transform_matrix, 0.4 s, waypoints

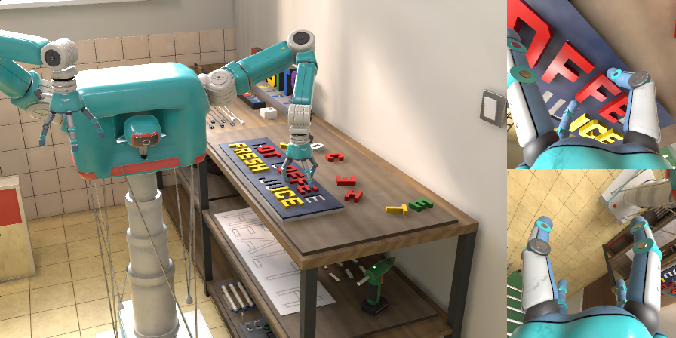R 359 -217 323, 0 0 -100, 0 100 0, 126, tips 0 -73 123, 72 0 123, 0 72 123, -72 0 123. L 248 471 46, 1 -1 -100, 4 100 -1, 62, tips 0 38 123, 98 0 106, 0 -38 124, -98 0 106. Base. Camera 1844 -268 844, -86 31 -40, 35 94 -2
right matrix: -1.000 -0.001 -0.002 0.359 -0.001 1.000 0.000 -0.217 0.002 0.000 -1.000 0.323; gripper: 0.126; thumb: 0.000 -0.073 0.123; index: 0.072 0.000 0.123; middle: 0.000 0.072 0.123; ring: -0.072 0.000 0.123
left matrix: -0.999 0.045 0.011 0.248 0.045 0.999 -0.007 0.471 -0.012 -0.006 -1.000 0.046; gripper: 0.062; thumb: 0.000 0.038 0.123; index: 0.098 0.000 0.106; middle: 0.000 -0.038 0.124; ring: -0.098 0.000 0.106
base: 0.000 0.000 0.000

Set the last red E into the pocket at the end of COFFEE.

right matrix: -1.000 -0.001 -0.001 0.359 -0.001 1.000 0.000 -0.217 0.001 0.000 -1.000 0.323
left matrix: -0.994 0.111 0.009 0.253 0.111 0.994 -0.007 0.501 -0.010 -0.006 -1.000 0.064; gripper: 0.068; thumb: 0.000 0.040 0.123; index: 0.096 0.000 0.108; middle: 0.000 -0.040 0.124; ring: -0.096 0.000 0.108
